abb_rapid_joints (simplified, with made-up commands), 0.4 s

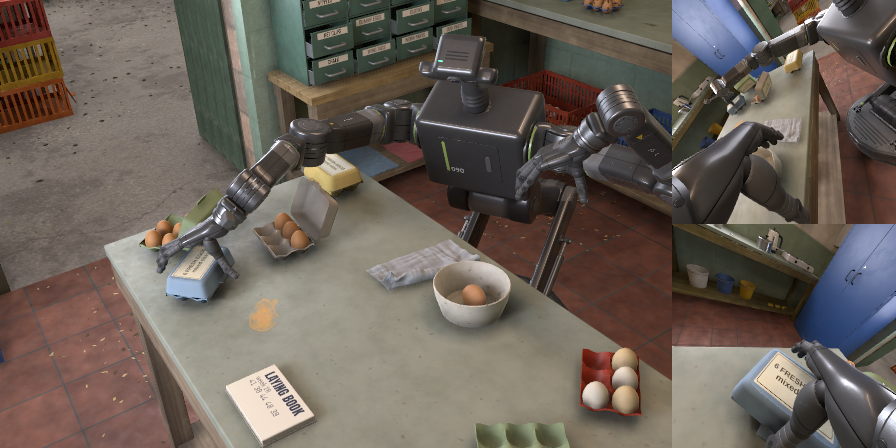R joints 123 18 -102 32 -118 77 -95, 825 -344 43, 23 -1 -97, 42 -90 11, 96, tips 15 -33 109, 21 127 110, 4 128 111, -12 128 107, -30 123 86. L joints 125 62 -57 92 130 -106 -33, 448 290 193, 0 0 -100, -9 100 0, 96, tips 15 12 123, 21 -106 124, 4 -106 125, -13 -107 121, -28 -102 103. Torso joints 75. Camera 1728 624 944, -71 -47 -53, -51 85 -8
T_ROB_R: MoveAbsJ [123.2,18.1,-101.6,32.0,-118.0,76.8,-95.4], v10, fine, tool0;
T_ROB_R: g_MoveTo 96.0;
T_ROB_R: Set_thumb [15.3,-33.3,109.3];
T_ROB_R: Set_index [21.1,126.9,109.7];
T_ROB_R: Set_middle [3.9,127.6,110.9];
T_ROB_R: Set_ring [-12.3,127.9,106.9];
T_ROB_R: Set_little [-30.2,123.3,85.7];
T_ROB_L: MoveAbsJ [125.2,62.5,-57.1,92.4,129.6,-106.2,-33.5], v10, fine, tool0;
T_ROB_L: g_MoveTo 96.0;
T_ROB_L: Set_thumb [14.9,12.4,122.9];
T_ROB_L: Set_index [20.9,-105.7,124.2];
T_ROB_L: Set_middle [3.6,-106.1,125.4];
T_ROB_L: Set_ring [-12.8,-106.7,121.4];
T_ROB_L: Set_little [-28.1,-102.2,103.5];
Set_torso [74.6];

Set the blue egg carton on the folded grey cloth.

T_ROB_R: MoveAbsJ [123.0,17.8,-101.6,31.4,-118.0,76.6,-95.6], v10, fine, tool0;
T_ROB_R: Set_thumb [15.2,-33.8,108.9];
T_ROB_R: Set_index [21.6,127.3,109.4];
T_ROB_R: Set_middle [3.9,127.5,111.2];
T_ROB_R: Set_ring [-12.4,128.0,106.7];
T_ROB_R: Set_little [-30.3,123.3,86.4];
T_ROB_L: Set_thumb [15.0,12.0,123.3];
T_ROB_L: Set_index [20.9,-105.9,124.3];
T_ROB_L: Set_middle [3.5,-106.3,125.4];
T_ROB_L: Set_ring [-12.8,-106.1,121.8];
T_ROB_L: Set_little [-28.5,-104.2,102.3];
